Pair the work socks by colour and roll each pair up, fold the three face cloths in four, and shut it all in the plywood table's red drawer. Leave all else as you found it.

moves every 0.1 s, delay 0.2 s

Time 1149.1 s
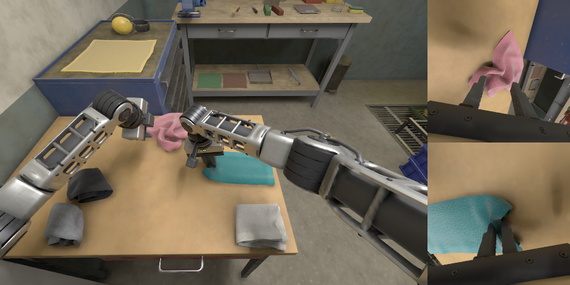C549 R498637341519598503402519505011e543568295 L447612362504583556506444582046e409583270 E500549

R502505500500500500495
R502505500500500500495
hold
hold
R503496499500500502500
R506491499500501504500
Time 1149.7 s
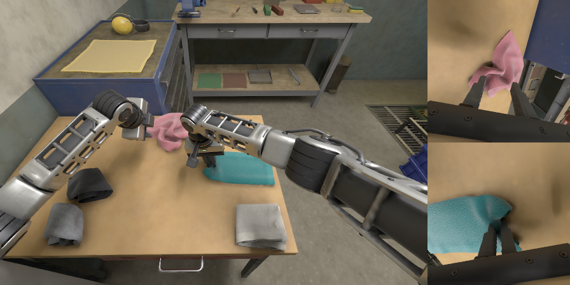C549 R498636341519598503402518506009e543568295 L447612362503583556506444583046e409583270 E500549

R507488499501501505500
R506485499501500506500
R510483499501500508500
R516482499501500510500
R520482498500500512500
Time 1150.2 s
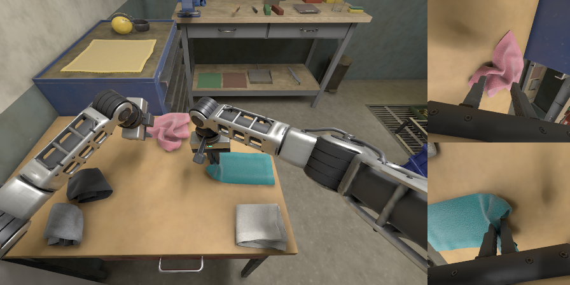C549 R501630340510599504401510506008e553569296 L447612362504583556506444583046e409583270 E500549

R520483498500500512500
R521487499501500512500
R522490499501500513500
R523491498500500513500
R524492498500500513500
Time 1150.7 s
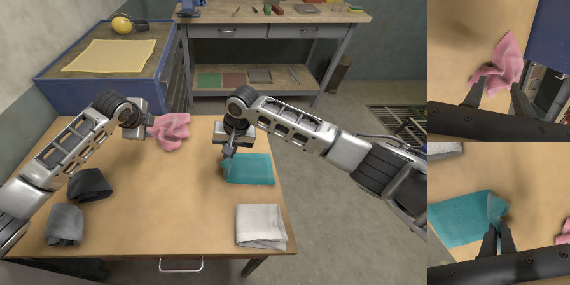C549 R512621339489599506401489506008e573570293 L447612362504583556506444583046e409583270 E500549

R523497498501500513500
R523502499501501514500e531502479
R523504499501501514500
R522504499501500514500
R520507498501500513500
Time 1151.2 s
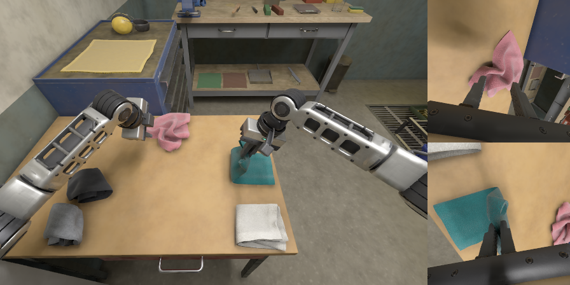C549 R525620339465593507407465507008e591572283 L447612362504583556506444583046e409583270 E500549

R518510499501500512500
R516512499501500511500
R515512499501500510500
R513513499500500509500
R510513499500500508500
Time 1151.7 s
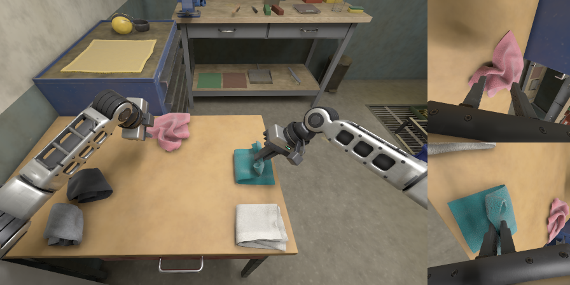C549 R535624338445583509417444506007e601574272 L447612362504583556506444583046e409583270 E500549

R509514499501500507500
R508513499501500506500
R505508499500500504500
hold
hold
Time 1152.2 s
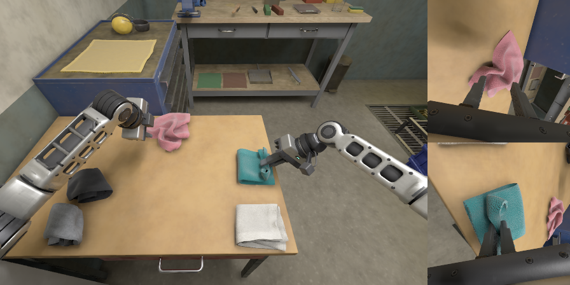C549 R540631337435575509425434505007e603577266 L447612362503583556506444583046e409583270 E500549

hold
R500498500500500500510
R500496501500500501527
R500495501
R500496501
hold
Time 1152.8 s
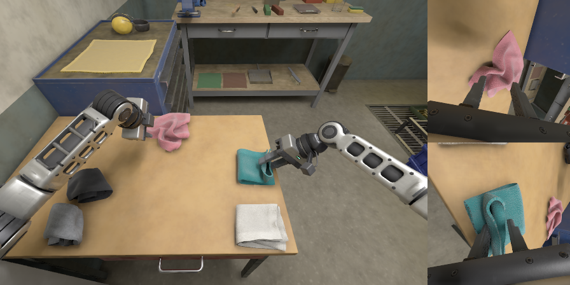C549 R541630337434574509426433505034e603577266 L447612362503583556506444583046e409583270 E500549

R501499500
hold
hold
R510495499
R521490498501500500500
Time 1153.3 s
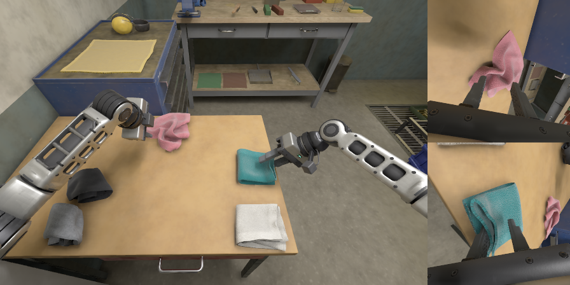C549 R541629338434574509426433505034e603577266 L447612362503583556506444583046e409583270 E500549

R526487497
R524487497500499499500
R515487499500496493500
R507486501500493487504
R503485502500492485500
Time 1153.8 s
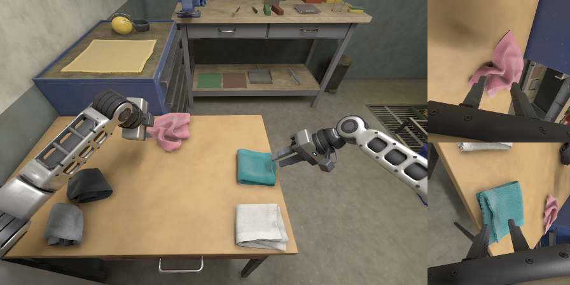C549 R550624337434575509426433504034e608573263 L447612362504583556506444583046e409583270 E500549

R503485502500493485500
R502485502501493484500
R502486502501493485500
R502491501500495491500
hold
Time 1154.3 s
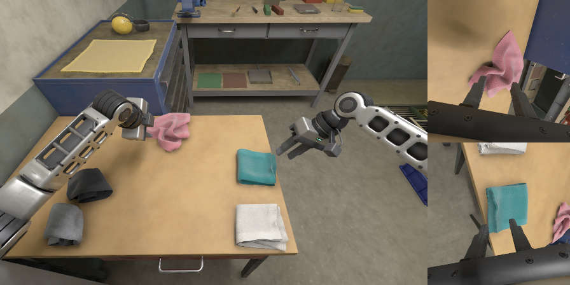C549 R553616337455589503411455493038e608567270 L447612362503583556506444583046e409583270 E500549

hold
hold
L500507513498498499488
L501513526496496499477
L502516531495496500500
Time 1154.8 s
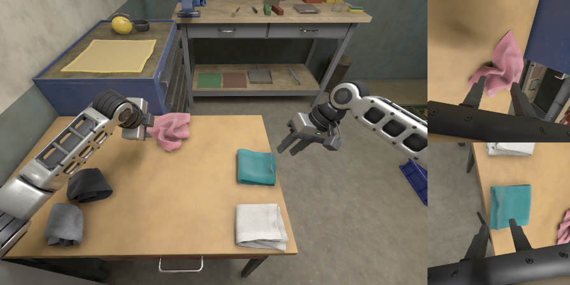C549 R554614338462593501408463489038e607565273 L447612362503583556506444583046e409583270 E500549

L502516530495496500489
L501515530496496500500
L501515528496496500497
L501516519
L501517510
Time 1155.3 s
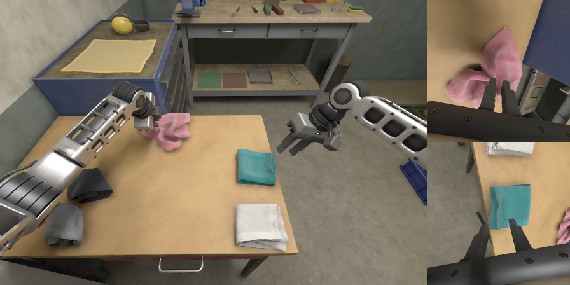C549 R554614338462593501408463489038e607565273 L447620377501587549499451587012e421578283 E500549

L500518505
L501518504500499500492
L501518505
L502516505
L501510502
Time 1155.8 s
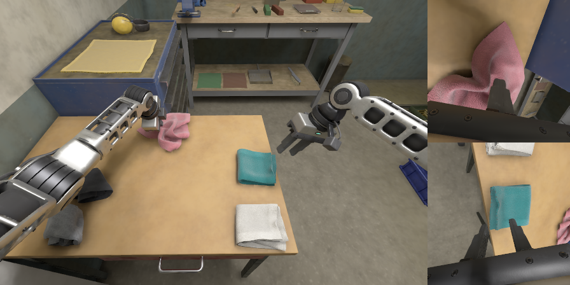C549 R554614338462593501408463489038e607565273 L448630383499588547497453588000e429576288 E500549

hold
L499500500
hold
hold
L500500500
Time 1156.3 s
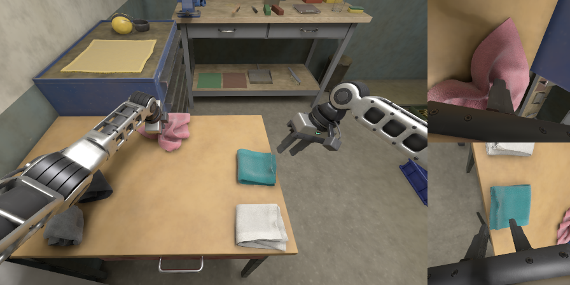C549 R554614338462593501408463489038e607565273 L448634384499588547497453588000e432575289 E500549

L500501500
hold
L500501500
L500501500
hold
L500501500
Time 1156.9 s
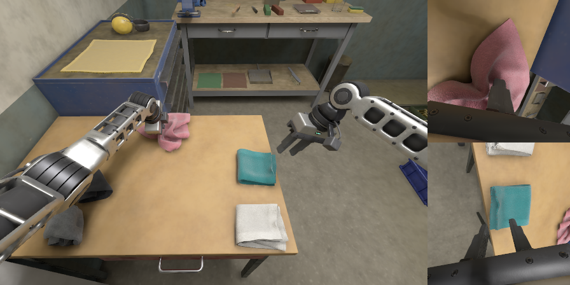C549 R554614338462593501408463489038e607565273 L448635384499588547497453588000e432575289 E500549

hold
hold
hold
L502500494
L506501483
L508502475
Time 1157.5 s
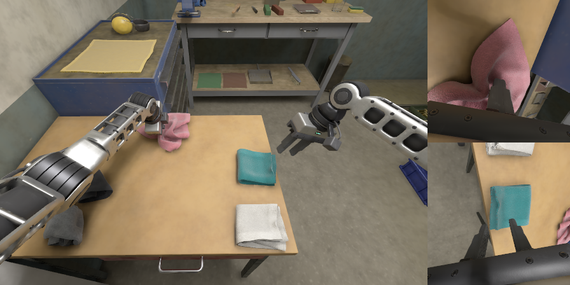C549 R554614338462593501408463489038e607565273 L448635384499588547497453588000e432575289 E500549

L509501473
L509502473
L509502473
L509502473
L509501473
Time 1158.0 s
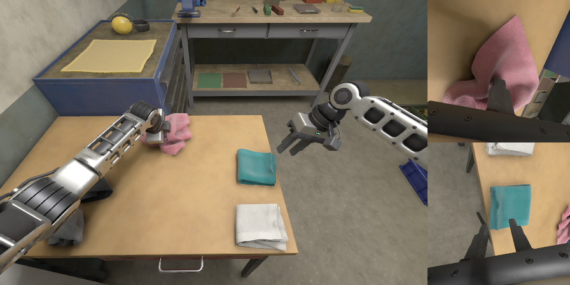C549 R554614338462593501408463489038e607565273 L452635372499588547497453588000e425583280 E500549

L509501473
L509501474
L509502474
L509503473
L510503473
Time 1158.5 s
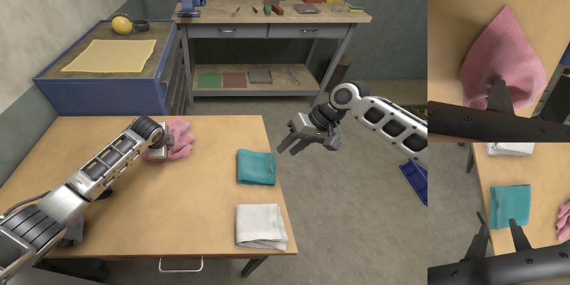C549 R554614338462593501408463489038e607565273 L457636358499588547497453588000e420589270 E500549

L509503473
L509503473
L509503473
L509503472
L509503472
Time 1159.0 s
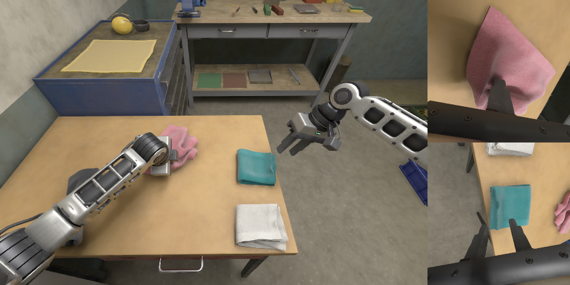C549 R554614338462593501408463489038e607565273 L462636344499588548497452588000e418593261 E500549

L509503472
L509503472
L507503479
L503503489
L501503497
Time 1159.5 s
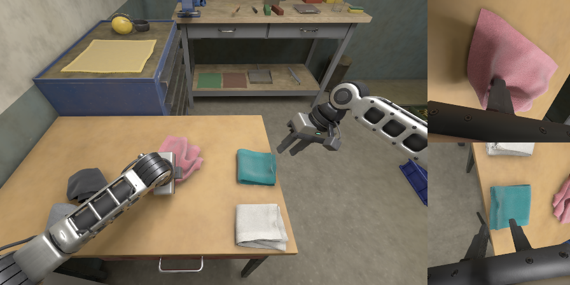C549 R554614338462593501408463489038e607565273 L467636329499588548497452588000e416596253 E500549

hold
hold
L505503499
L514503499
L521502498
L523502498
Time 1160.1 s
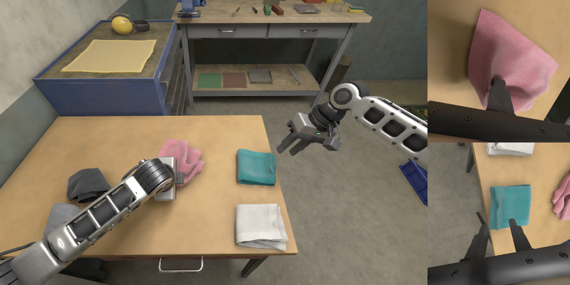C549 R554614338462593501408463489038e607565273 L469636326499588548496452588000e416596252 E500549

L524503498
L524502499
L524502499
L524502499
L524502498
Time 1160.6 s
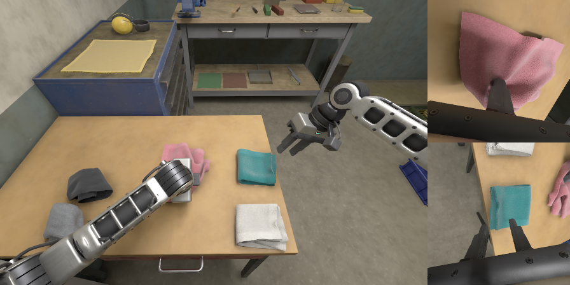C549 R554614338462593501408463489038e607565273 L480636325499588547497453588000e425599254 E500549

L524502498
L524502499500501500500
L524502499
L519502499
L510502499
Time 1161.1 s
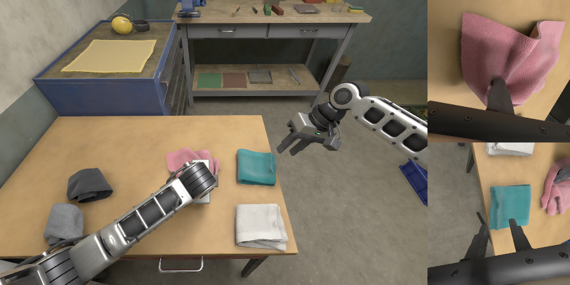C549 R554614338462593501408463489038e607565273 L492636324499588547497453588000e435600257 E500549

hold
L501502501
hold
hold
L500490500
L499479500
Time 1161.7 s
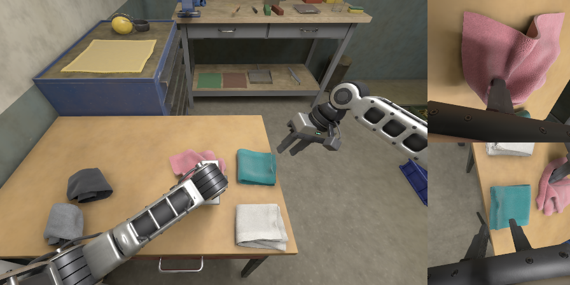C549 R554614338462593501408463489038e607565273 L497636324499588548497452588000e439600258 E500549

L498473501499500501500
L497475502499502501510
L493483506497507501507
L486491511495513502500
L483495514493516502505
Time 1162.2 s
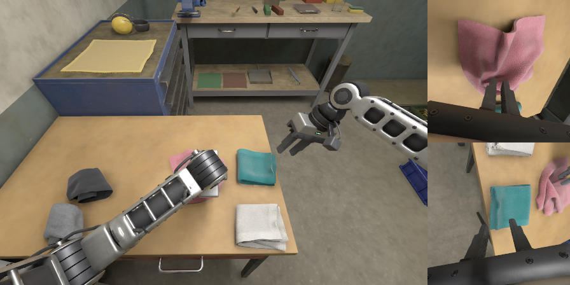C549 R554614338462593501408463489038e607565273 L496625324500589546500454589008e439599261 E500549

L482496514493516502508
L482496513494516502500
L483496513494516501504
L483495513494516501500
L482495513494516502504
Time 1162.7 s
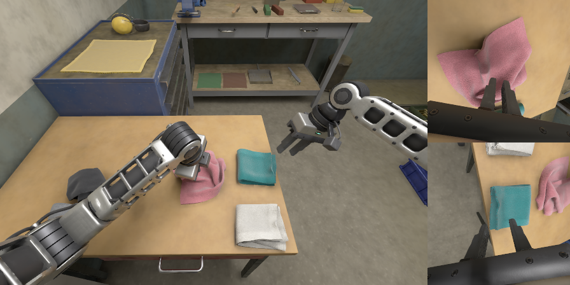C549 R554614338462593501408463489038e607565273 L487622331508594534528465590016e430594268 E500549

L481495513494516502500
L482496512494516502503
L485500511495515504500
L488504510496515505503
L490505510496515506500
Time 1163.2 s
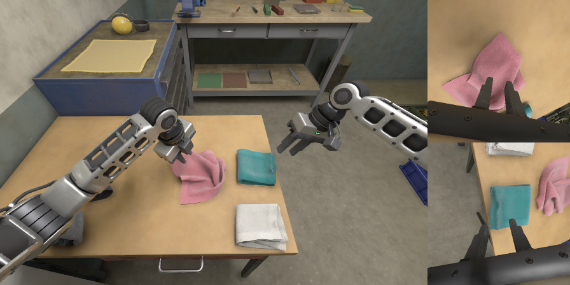C549 R554614338462593501408463489038e607565273 L477620338513597520554476580023e423587275 E500549

L489505510497515506504
L490506510497515506500
L489506510497515506503
L489505510497515506500
L489505510497515506503
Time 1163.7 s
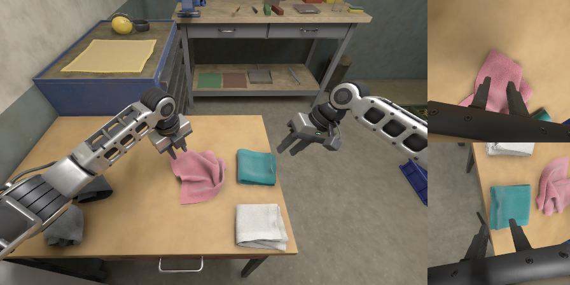C549 R554614338462593501408463489038e607565273 L472623343506599510577489563033e423581281 E500549

L489505510497515505500
L490505510498514505500
L493503506499508504500
L498501502
L500500500500500500500
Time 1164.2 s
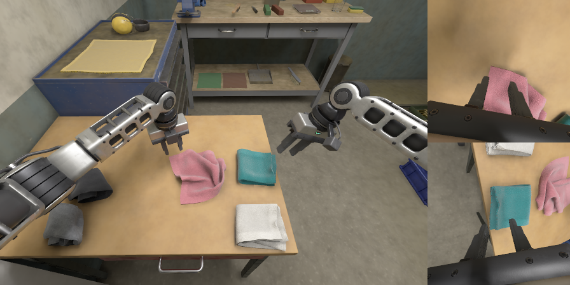C549 R554614338462593501408463489038e607565273 L466626348498600504591500540036e425575287 E500549

hold
R497500499
R483501494500500497500 L500501500
R468503488499501495500 L500502501499500499500
R460503485499501494500
R460502484499501494500 L500501501499499499500
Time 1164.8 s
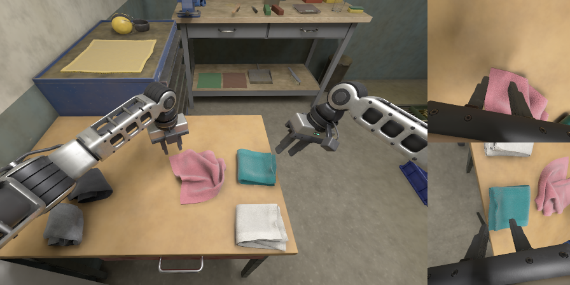C549 R551614337464593501407464489038e606566274 L465626348498600504592500540036e425575287 E500549

R460502484499501495500 L500502501
R460503484499501495500 L500502502499500500500
R460503485499500495500 L500502501498500500500
R460502485499500494497 L499502501498499499500
R460502485499501494500 L499502501
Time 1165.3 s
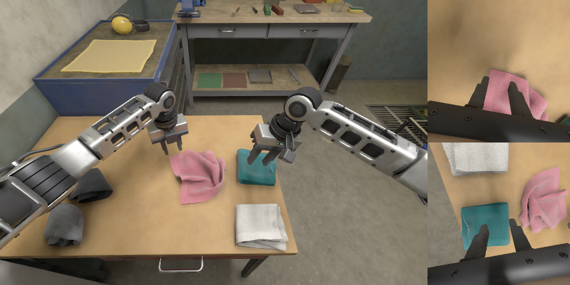C549 R529616328474597500404474492038e597570280 L465627349499600502591500541036e426575288 E500549

R460504485499501495500 L499502501499500499497
R463508486499500495500 L500503501
R465512487500500494500 L500505501500500500500
R465514487501501494500 L500506500
R465514488501501495500e465504507 L500506499
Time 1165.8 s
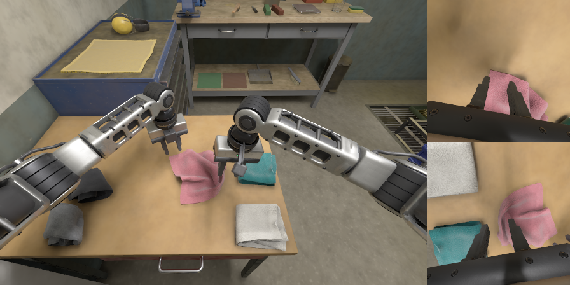C549 R508618320484599498402484493035e579575287 L465628350501600500591500541033e427574288 E500549

R465514488500500495500e464502506 L500506499
R466514488500500494497 L500506500
R466514487501501494500 L500505500
R468513488501501495500 L500505500
R480508492
